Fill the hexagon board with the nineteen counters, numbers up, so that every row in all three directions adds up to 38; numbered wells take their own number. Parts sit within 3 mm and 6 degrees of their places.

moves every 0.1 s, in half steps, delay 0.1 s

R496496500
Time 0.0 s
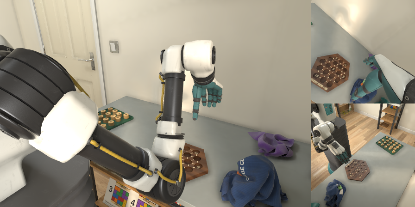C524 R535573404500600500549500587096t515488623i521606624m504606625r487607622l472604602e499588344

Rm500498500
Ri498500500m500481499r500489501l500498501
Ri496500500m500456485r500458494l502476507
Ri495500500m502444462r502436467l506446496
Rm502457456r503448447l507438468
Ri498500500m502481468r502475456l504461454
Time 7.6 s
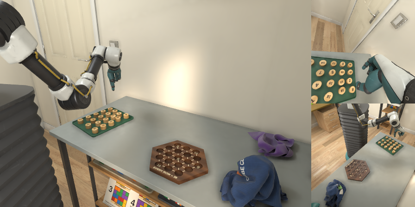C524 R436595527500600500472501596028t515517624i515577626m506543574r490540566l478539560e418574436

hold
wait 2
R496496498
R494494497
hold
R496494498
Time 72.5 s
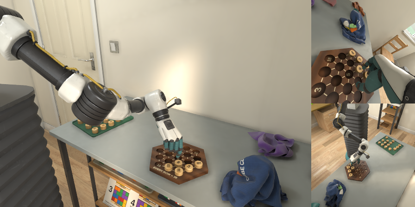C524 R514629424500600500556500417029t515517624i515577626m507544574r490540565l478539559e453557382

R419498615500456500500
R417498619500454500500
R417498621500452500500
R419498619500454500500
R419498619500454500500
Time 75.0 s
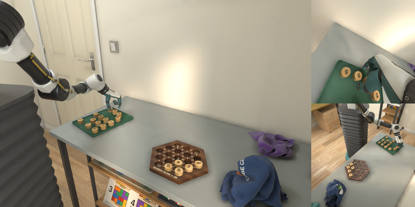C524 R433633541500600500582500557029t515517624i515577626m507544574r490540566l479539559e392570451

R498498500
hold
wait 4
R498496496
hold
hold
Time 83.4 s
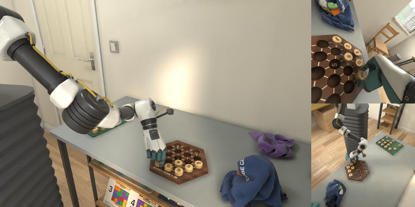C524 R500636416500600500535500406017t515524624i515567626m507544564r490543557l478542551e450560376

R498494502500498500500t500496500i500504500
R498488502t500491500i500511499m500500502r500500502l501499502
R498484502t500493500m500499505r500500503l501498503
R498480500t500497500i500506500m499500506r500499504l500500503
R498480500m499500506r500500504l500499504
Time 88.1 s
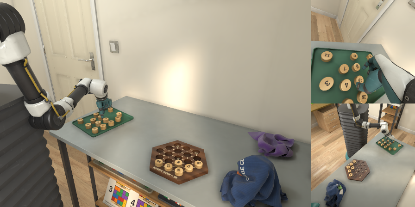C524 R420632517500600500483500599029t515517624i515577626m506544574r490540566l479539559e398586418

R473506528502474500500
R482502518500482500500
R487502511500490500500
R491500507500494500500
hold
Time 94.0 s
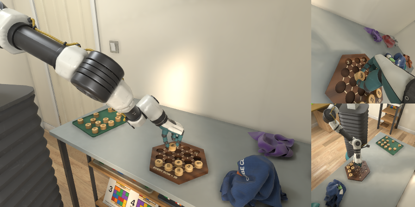C524 R520629430499600500599501512016t515524624i515565625m506545563r490543556l478542551e463533368

R546500456498524498500
R533500467498518500500
R522500478500512500500
R511500487500508500500
R507504493498506498500
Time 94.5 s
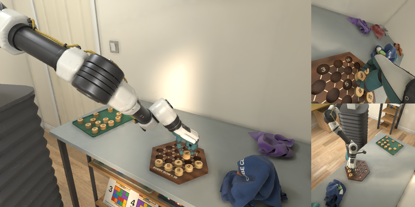C524 R530630421499600500600501495016t515524624i515565625m506545563r490543556l478542551e463535369

R502508496
R500510500
R498510502
R496510502
R498506500
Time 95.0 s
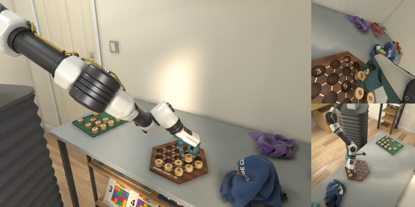C524 R531633420500600500600500492016t515524624i515565625m506545563r490543556l478542551e459543369

hold
hold
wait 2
R496496502
R496494504
hold
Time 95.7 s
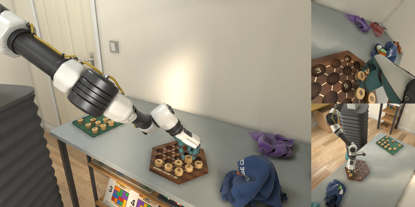C524 R531634420500600500600500492016t515524624i515565625m506545563r490543556l478542551e459544369

hold
hold
R498494500
R498492502
R498490502
hold
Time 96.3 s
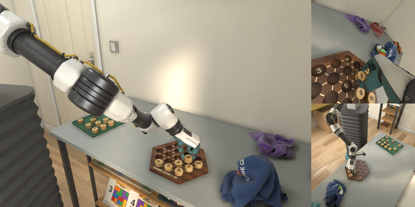C524 R531633421500600500600500492016t515524624i515565625m506545563r490543556l478542551e459543369

hold
R496494502
hold
hold
R498496500
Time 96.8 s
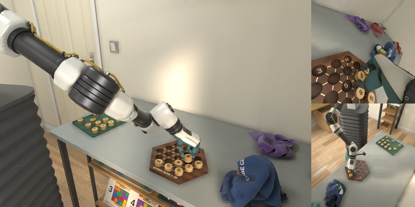C524 R531633421500600500600500492016t515524624i515565625m506545563r490543556l478542551e460542369

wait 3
R498498500
R498500500
R498504502
R498506502
R498508502
R498506502
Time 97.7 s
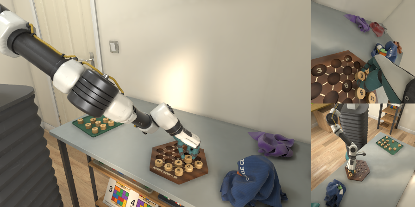C524 R531634421500600500600500492016t515524624i515565625m506545563r490543556l478542551e458545370

R498504504
R498502502
hold
hold
hold
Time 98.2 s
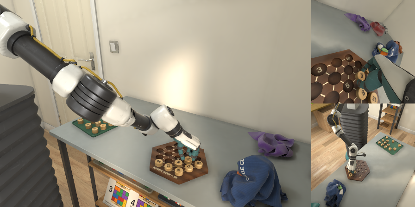C524 R531636421500600500600500492016t515524624i515565625m506545563r490543556l478542551e457548370

R498496502500498500500t501511498i502490498
Rt500504499i500497499
R498492500500498500500t500499500i500501500
R498490500t500497500i500503500
R498486502t500495500i500505500
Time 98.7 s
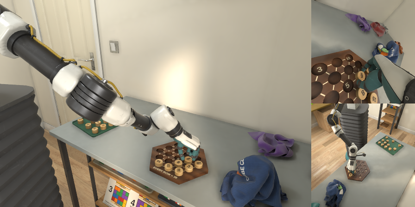C524 R531635421500600500600500494019t515522624i515568626m506545563r490543556l478542551e457547370

R498484502t500491500i500511500m500499505r500498504l500498504
R498482502t500495500i500508500m500499506r500499503l500499503
R496482500m500500506r500498507l501498506
R498486500m500500506r500499504
R498490502m500500505r500500504l500500503
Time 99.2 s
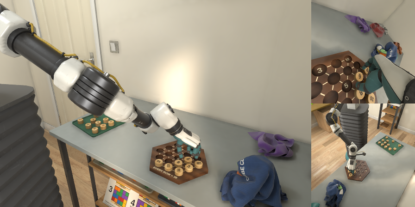C524 R531633421500600500600500494030t515516624i515577626m506544569r490541561l478540555e459543369

Rm500499504r500500502l500500502
Rr500500502l500500502
Rm500500501
Rr500500502
Rr500499501
R496490502500498500500r500499501
R493484507500496500500
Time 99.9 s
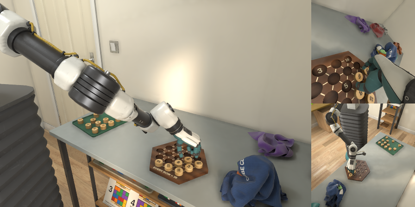C524 R531632421500600500600500494029t515516624i515577626m506544574r490541566l478540559e460542369

R486478521500488500500
R474478538500480500500
R461480557500468500500
R447486575500456500500
R439490591500448500500
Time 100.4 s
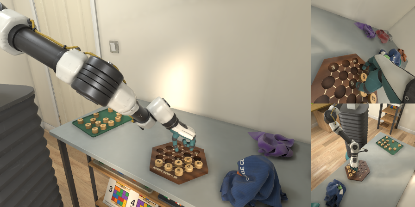C524 R526629429500600500599500510029t515516624i515577626m506544574r490540566l478540559e462537369

R430494602500442500500
R428496604500440500500
R424496602500438500500
R425496600500438500500
R421496597502438500500
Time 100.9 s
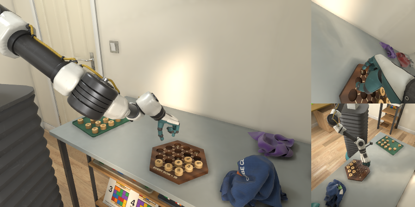C524 R507628455500600500580500560029t515516624i515577626m506544574r490540566l478540559e456549372

R421498593502438500500
R418498589500438500500
R416498587500438500500
R412496582500438500500
R411496576500438500500
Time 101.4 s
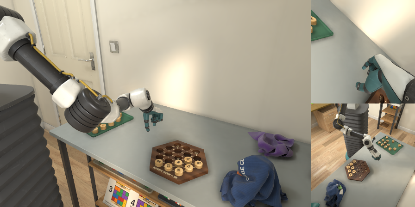C524 R488628476500600500540500592029t515516624i515577626m506544574r490540566l478540559e449563381

R405496572500438500500
R403496567500438500500
R402496561500438500500
R398498557500438500500
R395498553500438500500
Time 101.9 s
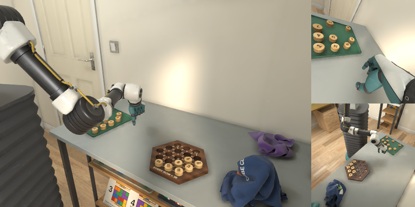C524 R464628492500600500489500599029t515516624i515577626m506544574r490540566l478540559e440573395

R391498548500438500500
R390496544500438500500
R388496540500438500500
R384496536500438502500
R383498531500438502500
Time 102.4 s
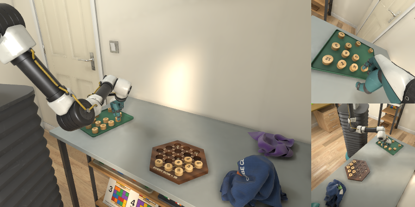C524 R438628503500600500441500581029t515516624i515577626m506544574r490540566l478540559e425580411

R381500529500438500500
R379502527500440500500
R377504523500440500500
R380508521500440500500
R390510518500446500500
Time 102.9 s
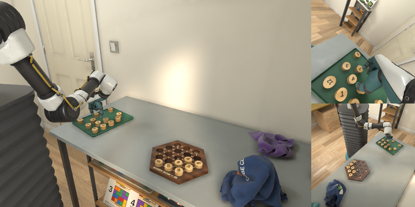C524 R411629509500600500411500546029t515516624i515577626m506544574r490540566l478540559e409582425

R404512513498454500500
R421510511500462500500
R439508506500472500500
R455504504500478500500
R470502501500486500500
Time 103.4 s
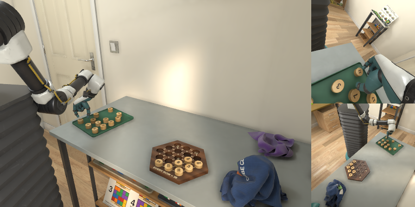C524 R391633512500600500401500513029t515516624i515577626m506544574r490540566l478540559e392578438

R480500502500492500500
R488500501500496500500
R492500499
hold
R496498498
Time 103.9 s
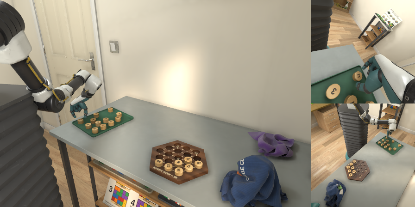C524 R388633512500600500400500508029t515516624i515577626m506544574r490540566l478540559e391577439

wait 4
R498498498
hold
hold
hold
R498508498t500505500i500494500
R498518496
R498522496t500505500i500494500
R498516498t500504500i500494500
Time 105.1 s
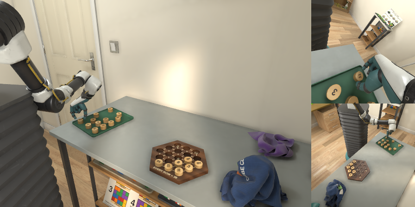C524 R388635512500600500400500509024t515519624i515573626m506544574r490540566l478540559e391578439

R498510500t500504500i500494500
Rt500504500i500494500
Rt500504500i500494500
R498498498500502500500i500495499
Rt500508498i501491497m500500498r500500498l501500499
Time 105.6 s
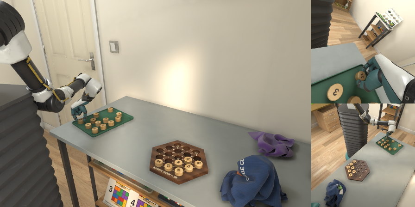C524 R388638512500600500400500509017t515523625i515567626m506544574r490540566l478540559e391577439

R498498498t501513497i502487496m500500497r500500497l501500497
Rm500500497
Rt501515497i502487497m500500497r500500497
Rm500500497r500500497l500500498
R498492500i502487496m500500497l500500498
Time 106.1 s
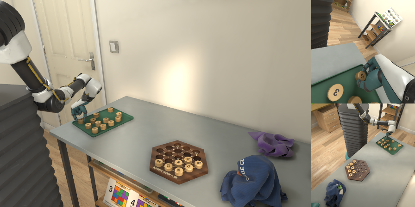C524 R388638512500600500400500509016t515524624i515565626m507544570r490540562l479540556e391578439

R498482500t501514497i502486496m500500497r500500497l500501498
R500468498500502500500
R504456496500504500500m500500497r500501497l500501498
R519454492500510500500
R539460490500520498500m500500497l500501498
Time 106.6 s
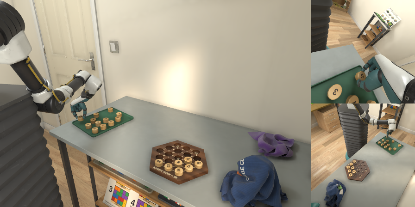C524 R390631511500600500401500512016t515524625i515565626m507544565r490541558l479541553e391578437

R564470482500532498500r500501498l500501498
R585480476500544500500
R601488471500552500500m500501499r499501499
R611494468500558500500
R614496466500560500500r499502500
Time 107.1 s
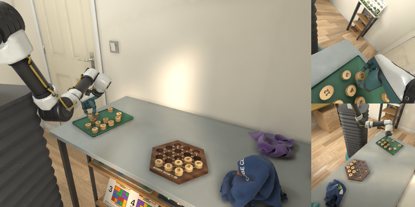C524 R411627506500600500412500547016t515524625i515565626m507545563r490542556l478542551e407583424

R616498462500562500500
R614498460500562500500
R614498460502562500500
R614496458502562500500
R610498458500560500500
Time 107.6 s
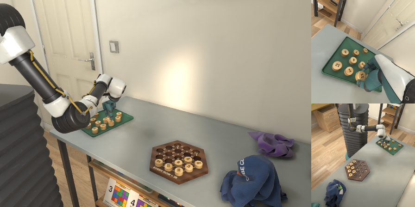C524 R439627497499600500447500585016t515524625i515565626m507545563r489543556l478542551e429579403

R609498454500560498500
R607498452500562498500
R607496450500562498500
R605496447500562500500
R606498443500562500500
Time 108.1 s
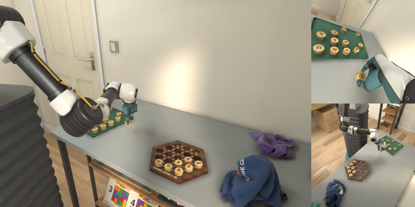C524 R466627485499600500496500600016t515524625i515565626m507545563r489543556l478542551e444568386

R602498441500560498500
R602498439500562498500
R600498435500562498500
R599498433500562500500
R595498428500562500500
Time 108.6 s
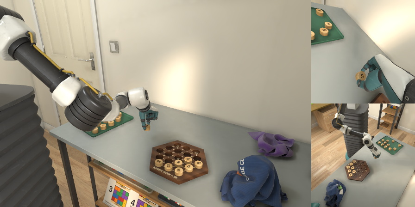C524 R488627472500600500540500592016t515524625i515565626m507545563r489543556l478542551e451558377

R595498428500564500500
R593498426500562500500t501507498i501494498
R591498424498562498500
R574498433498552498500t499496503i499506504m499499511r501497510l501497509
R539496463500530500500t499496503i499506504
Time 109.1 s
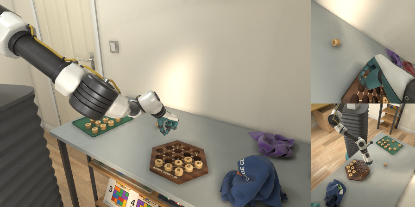C524 R513627452500600500582500557000t516538622i517553623m507544565r490542558l478541552e458546372

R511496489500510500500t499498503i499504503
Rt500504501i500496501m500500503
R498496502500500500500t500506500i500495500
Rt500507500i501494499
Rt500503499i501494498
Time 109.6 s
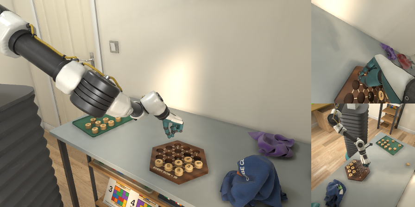C524 R515627451499600501585500553000t515539625i517552626m506544574r490540566l479539560e459545372

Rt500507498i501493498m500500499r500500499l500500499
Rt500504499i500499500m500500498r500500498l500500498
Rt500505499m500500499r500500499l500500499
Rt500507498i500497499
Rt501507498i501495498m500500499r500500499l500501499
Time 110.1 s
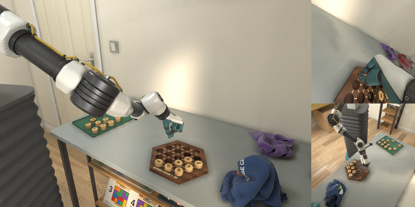C524 R515627451499600501585500553000t515540625i517552626m506544573r491540565l479539558e459545372

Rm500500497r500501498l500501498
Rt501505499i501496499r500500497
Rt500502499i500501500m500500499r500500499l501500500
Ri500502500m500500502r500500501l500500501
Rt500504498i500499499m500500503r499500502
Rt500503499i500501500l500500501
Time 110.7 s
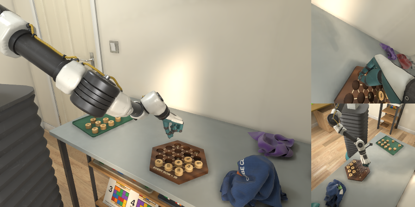C524 R515627451499600501585500553000t515539625i517550625m506544572r490541564l478540558e459545372

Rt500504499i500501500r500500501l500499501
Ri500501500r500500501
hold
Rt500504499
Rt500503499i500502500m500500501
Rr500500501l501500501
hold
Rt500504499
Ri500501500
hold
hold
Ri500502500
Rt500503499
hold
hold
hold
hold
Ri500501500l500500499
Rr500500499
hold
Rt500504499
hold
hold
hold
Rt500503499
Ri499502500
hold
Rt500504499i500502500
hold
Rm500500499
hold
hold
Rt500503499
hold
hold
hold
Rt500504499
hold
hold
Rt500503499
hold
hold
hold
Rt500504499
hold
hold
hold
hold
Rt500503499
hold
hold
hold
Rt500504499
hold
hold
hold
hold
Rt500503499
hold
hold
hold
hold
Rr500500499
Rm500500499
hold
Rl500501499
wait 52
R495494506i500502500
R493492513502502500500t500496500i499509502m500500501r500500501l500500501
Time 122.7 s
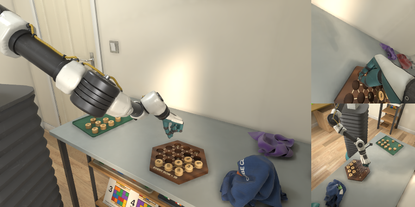C524 R515627451499600501585500553000t514538625i518550625m506544572r490540564l478540558e459546372

R489484527504506502500t500486500i498519503m500500502
R484478543508508505500t500481500i498519501r500500502
R478472562510512505500t501485499i499515499l501500501
R473466578513514507500t500493500i499511498
R469458596515518507500
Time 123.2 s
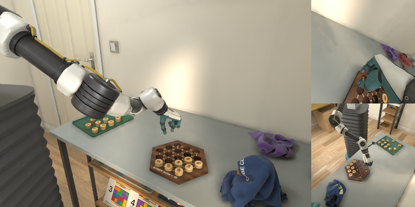C524 R512624459497600505587500549018t514522624i516566627m506544574r490540566l478540559e458549375

R466454605517520508500t500501500
R462454613519522508500l500499500
R462456613519522508500
R462456613522522506500
R462456613522522506500
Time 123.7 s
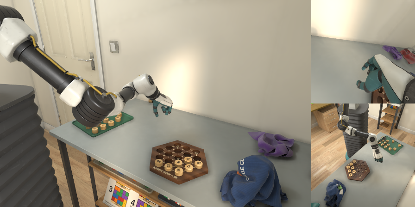C524 R503613487492597522595500532022t515521624i515573626m506544574r490540566l479539559e447567397

R462458611522522504500
R462458613522522504500
R460462613522522504500
R459462615522524502500t500501500
R460464613522524500500
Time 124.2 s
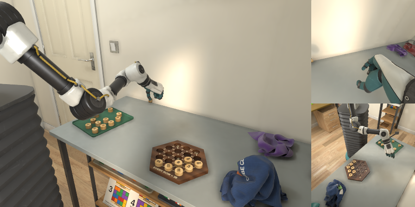C524 R494604515494591541599501513022t515521624i515573626m506544574r490540566l479539559e433572424

R460464613524524500500
R460466613524524500500
R460466611524524500500
R460468603522522498500
R464470591518520498500
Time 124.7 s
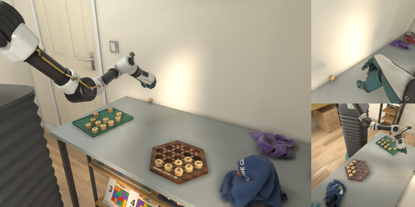C524 R486597541502583556600501495021t515522624i515573626m506544574r490540566l479539559e421567444

R471476574514516497500
R476480560512512497500
R482484543510510497500
R485486531508508499500
R490490519506504499500
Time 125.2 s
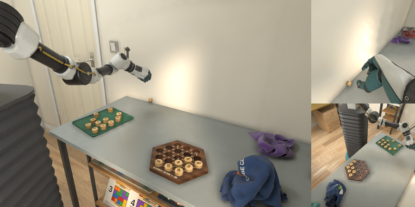C524 R480592560512575565598500483021t515522624i515573626m506544574r490540566l479539559e414555460

R493492513504502498500
hold
R496492502
hold
hold
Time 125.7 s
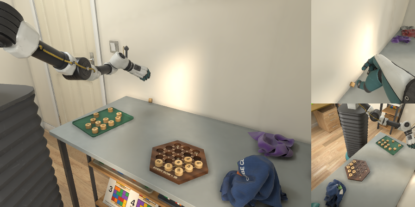C524 R479591563514573567598500480021t515522624i515573626m506544574r490540566l479539559e414552463

R498496498
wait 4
Re502504500
R496494498e502510500
Re502516500
Re502520500
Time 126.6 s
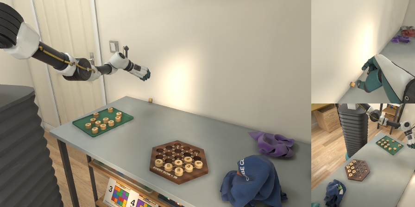C524 R479591563514573567598500480021t515522624i515573626m506544574r490540566l479539559e413554463

R498494498e502522502
Re502526502
R498492498e502528502
Re502530502
Re502532504
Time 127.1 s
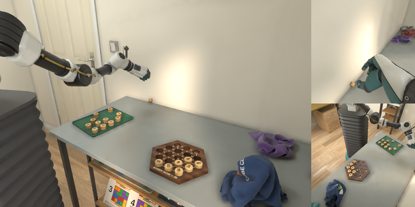C524 R479590563514573567598500480021t515522624i515573626m506544574r490540566l479539559e414559463

Re504536504
Re503538506
Re503540506
Re503540508
Re505542509
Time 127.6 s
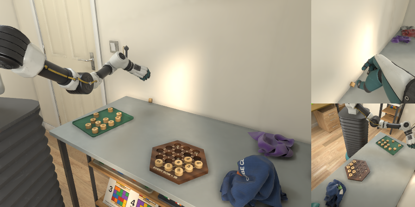C524 R479590563514573567598500480021t515522624i515573626m506544574r490540566l479539559e414568464

Re505540511
Re505538512
R498492498e505538512
Re505538512
Re505538514
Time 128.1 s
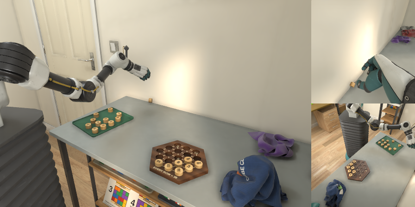C524 R479590563514573567598500480021t515522624i515573626m506544574r490540566l479539559e415578466

Re505536514
Re507536517
Re507536517
Re506534519
Re506534519
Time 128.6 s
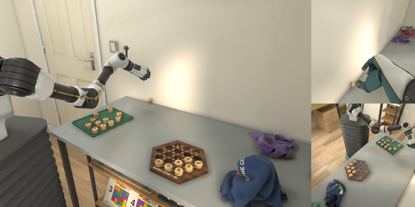C524 R479590563514573567598500480021t515522624i515573626m506544574r490540566l479539559e416590470

Re506534519
Re506534521
Re506534521
Re508532521
Re508532521
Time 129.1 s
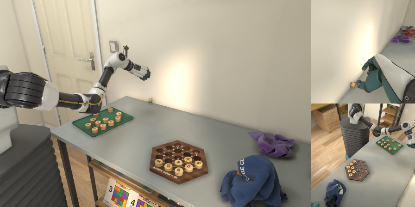C524 R479590563514573567598500480021t515522624i515573626m506544574r490540566l479539559e417598475

Re508530523
R496498498e508532523
Re508530525
Re508528523
Re506522521
